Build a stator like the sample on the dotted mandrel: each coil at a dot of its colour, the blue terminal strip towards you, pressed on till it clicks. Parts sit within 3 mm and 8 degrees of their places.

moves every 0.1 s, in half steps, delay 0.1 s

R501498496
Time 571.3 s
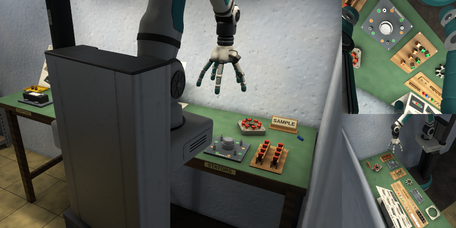C524 R551585515500600500421500562158t500410647i585472647m553573647r447573647l415472647e507468441

B501504500
B503515500
B505530499
B507543499
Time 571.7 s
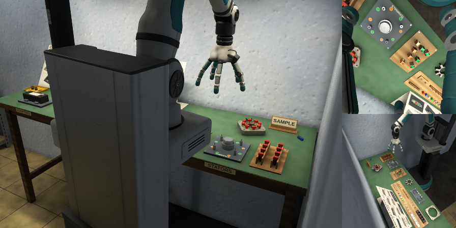C524 R549585518500600500422500562158t500410647i585472647m553573647r447573647l415472647e506468443

B509552499
B510557500
B510558499
B509555499
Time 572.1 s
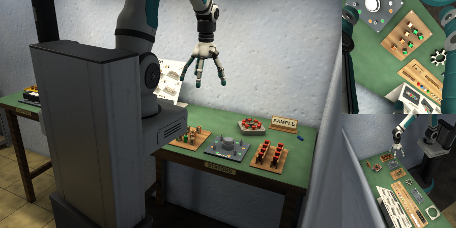C524 R533585536500600500422500562158t500410647i585472647m553573647r447573647l415472647e492468459

B508547499
B506536500
B504522500
hold
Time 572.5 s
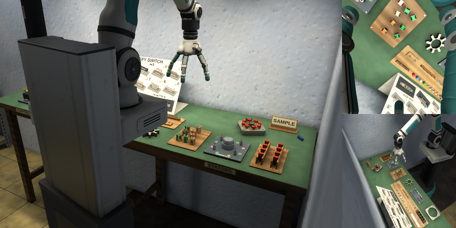C524 R520585550500600499422500562158t500410647i585472647m553573647r447573647l415472647e478468474

hold
hold
hold
hold
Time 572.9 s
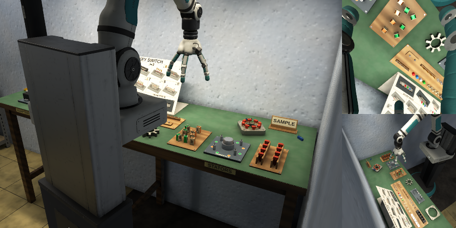C524 R521585549500600500422500562158t500410647i585472647m553573647r447573647l415472647e476468475

hold
hold
hold
R501500496
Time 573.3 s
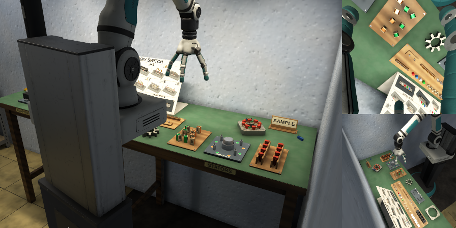C524 R520585550500600500422500562158t500410647i585472647m553573647r447573647l415472647e476468476

R499506498e500508500
R499518498e500522500
R501532496e500534500
R501542496e501540502
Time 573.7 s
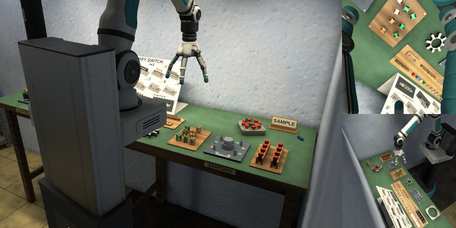C524 R520589550500600500422500562158t500410647i585472647m553573647r447573647l415472647e477472476

R501550496e504544505
R501546496e501544504
R501544496e501542502
R501538497e500540500
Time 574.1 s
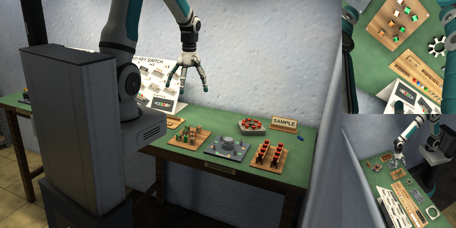C524 R520598550500600500422500562158t500410647i585472647m553573647r447573647l415472647e477479477

R499538498e500540500
R499538498e500540500
R501536496e499540498
R501536496e499540498
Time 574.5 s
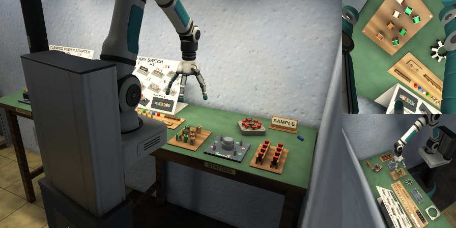C524 R520607550500600500422500562158t500410647i585472647m553573647r447573647l415472647e477488477

R501538496e499540498
R499540498e500542500
R499542498e500542500
R501540496e500542500
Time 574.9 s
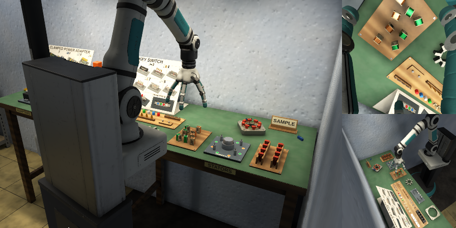C524 R520616550500600500422500562158t500410647i585472647m553573647r447573647l415472647e477496477

R501538496e499540498
R501532497e499540496
R499522498e496536495
hold
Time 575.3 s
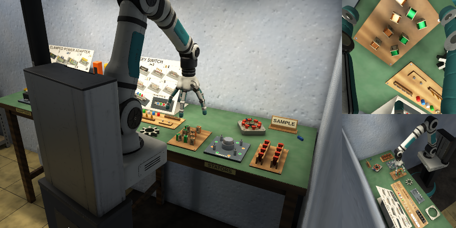C524 R520624550500600500422500562158t500410647i585472647m553573647r447573647l415472647e477505476

hold
R501498497
hold
hold
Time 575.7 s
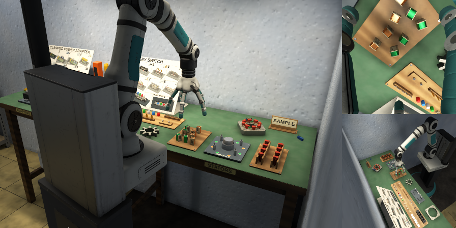C524 R520625550500600500422500562158t500410647i585472647m553573647r447573647l415472647e476508476

hold
Ri504499498l496499498
Ri512496494l488496494
Ri513496493l487496493
Ri517494490l483494490
Ri513496491l487496491
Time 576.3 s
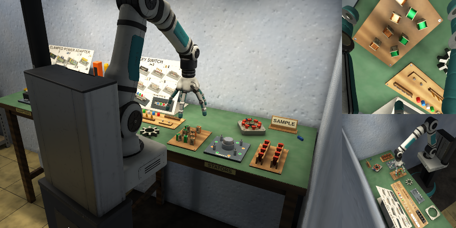C524 R520625550500600500422500562158t500410647i598468640m553573647r447573647l402468640e476508476

Ri512496491l488496491
Ri510497492l490497492
hold
R497500497t500502500m499499500r501499500
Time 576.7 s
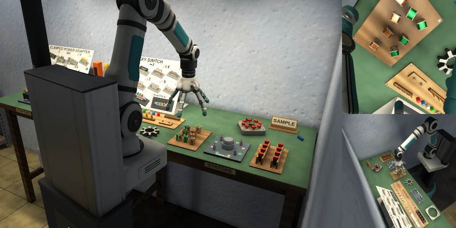C524 R520625550500600500422500562158t500410647i611464631m553573647r447573647l389464631e476508476

R478510499500506500500t500505500m497496500r503496500
R456522501500514500500t500508500m495493500r505493500
R429536504500520500500t500510500m494492500r506492500
R411546506502526499500t500510500m494492500r506492500
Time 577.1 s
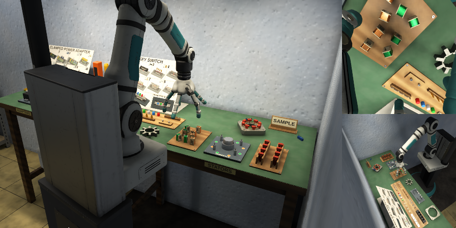C524 R514628550500600499426500568150t500416647i613463629m549567647r451567647l387463629e475508476

R403550507502528499500t500508500m494492500r506492500
R403550507501528502500t500506500m494491500r506491500
R405550506501528502500t500505500m494491500r506491500
R406550505501528502500t500506500m494491500r506491500
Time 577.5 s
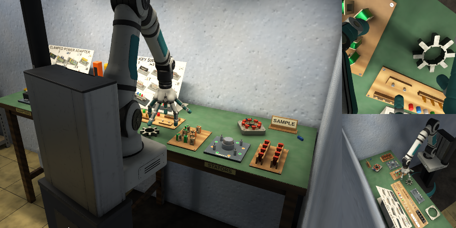C524 R493639552500600499442501581127t500427647i613463629m542557647r458557647l387463629e471508480

R423540504503522501500t500507500m494491500r506491500
R444528503503516501500t500507500m493491500r507491500
R470514500t500508500m493491500r507491500
Rt500508500m497497500r503497500
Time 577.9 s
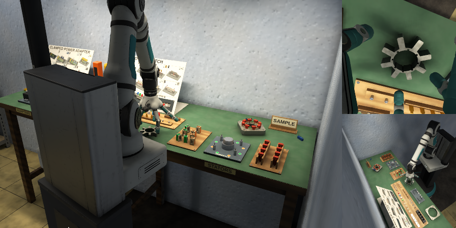C524 R478648554501600500455500589105t500435647i613463629m534547647r466547647l387463629e467510485

Rt500508500m497496500r503496500
Rt500508500
R501498497500502500500t500504500
Rt500505500
